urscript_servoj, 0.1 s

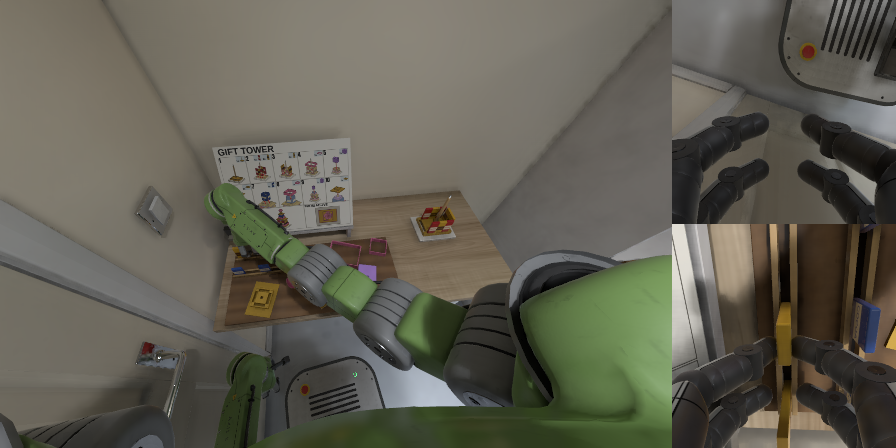R joints -38 41 20 37 137 118 5, 558 158 933, 7 -1 -100, -99 12 -7, 5, tips 18 -9 148, 18 11 148, -18 16 146, -18 -17 146. L joints -4 -48 25 93 23 -82 39, 196 191 678, 0 0 -100, -98 -20 0, 21, tips 18 18 146, 18 -18 147, -18 -18 147, -18 18 147. Torso joints 765. Base. Head -14 53. Camera 103 -16 1603, 58 -14 -80, -24 -97 0
servoj([-0.6617, 0.7125, 0.3556, 0.6532, 2.3981, 2.0536, 0.0832]) # right
rq_move(246) # right
set_thumb([0.018, -0.009, 0.148]) # right
set_index([0.018, 0.011, 0.148]) # right
set_middle([-0.018, 0.016, 0.146]) # right
set_ring([-0.018, -0.017, 0.146]) # right
servoj([-0.0670, -0.8414, 0.4347, 1.6203, 0.4083, -1.4351, 0.6783]) # left
rq_move(214) # left
set_thumb([0.018, 0.018, 0.146]) # left
set_index([0.018, -0.018, 0.147]) # left
set_middle([-0.018, -0.018, 0.147]) # left
set_ring([-0.018, 0.018, 0.147]) # left
set_torso([0.765])
set_base([0.000, 0.000, 0.0000])
set_head([-0.2425, 0.9296])

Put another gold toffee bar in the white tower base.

servoj([-0.6614, 0.7120, 0.3542, 0.6536, 2.4001, 2.0515, 0.0844]) # right
rq_move(255) # right
set_thumb([0.018, -0.004, 0.145]) # right
set_index([0.018, 0.001, 0.144]) # right
rq_move(213) # left
set_base([0.000, 0.000, 0.0001])
